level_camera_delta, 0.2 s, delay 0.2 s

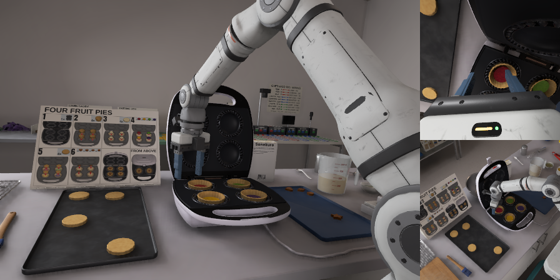R -49 220 782, -2 100 2, 74 0 67, 67. Base. Camera 327, 1 15 99, 100 -7 0

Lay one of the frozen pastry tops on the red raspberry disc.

R385516491502519502500 B500500500
